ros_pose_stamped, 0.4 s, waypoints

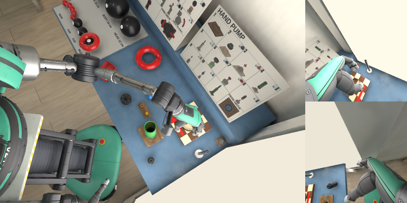R 322 -115 941, 52 55 -65, 21 -82 -52, 96, tips 15 -12 123, 21 106 124, 4 106 125, -13 107 122, -28 104 102. L 588 146 1021, -1 -26 -97, -100 0 1, 45, tips 15 -17 124, 23 -77 125, 6 -77 125, -10 -40 66, -21 -39 60. Camera 474 12 1759, -3 30 -95, 100 10 0
right_pose: {position: {x: 0.3215, y: -0.1145, z: 0.9408}, orientation: {x: -0.909, y: -0.021, z: -0.293, w: 0.296}}
right_gripper: {position: 0.0960}
right_thumb: {thumb_x: 0.0150, thumb_y: -0.0120, thumb_z: 0.1231}
right_index: {index_x: 0.0211, index_y: 0.1057, index_z: 0.1242}
right_middle: {middle_x: 0.0040, middle_y: 0.1063, middle_z: 0.1253}
right_ring: {ring_x: -0.0125, ring_y: 0.1067, ring_z: 0.1216}
right_little: {little_x: -0.0281, little_y: 0.1044, little_z: 0.1022}
left_pose: {position: {x: 0.5880, y: 0.1461, z: 1.0205}, orientation: {x: 0.702, y: -0.700, z: 0.088, w: 0.097}}
left_gripper: {position: 0.0450}
left_thumb: {thumb_x: 0.0154, thumb_y: -0.0170, thumb_z: 0.1244}
left_index: {index_x: 0.0234, index_y: -0.0769, index_z: 0.1252}
left_middle: {middle_x: 0.0065, middle_y: -0.0771, middle_z: 0.1253}
left_ring: {ring_x: -0.0097, ring_y: -0.0402, ring_z: 0.0661}
left_little: {little_x: -0.0212, little_y: -0.0391, little_z: 0.0598}

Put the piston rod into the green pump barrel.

right_pose: {position: {x: 0.3216, y: -0.1146, z: 0.9408}, orientation: {x: -0.909, y: -0.021, z: -0.293, w: 0.296}}
right_thumb: {thumb_x: 0.0149, thumb_y: -0.0120, thumb_z: 0.1231}
left_pose: {position: {x: 0.6809, y: 0.1165, z: 0.9655}, orientation: {x: 0.780, y: -0.587, z: 0.174, w: 0.128}}
left_gripper: {position: 0.0452}
left_thumb: {thumb_x: 0.0155, thumb_y: -0.0167, thumb_z: 0.1244}
left_index: {index_x: 0.0233, index_y: -0.0771, index_z: 0.1252}
left_middle: {middle_x: 0.0064, middle_y: -0.0773, middle_z: 0.1254}
left_ring: {ring_x: -0.0098, ring_y: -0.0402, ring_z: 0.0662}
left_little: {little_x: -0.0210, little_y: -0.0392, little_z: 0.0599}
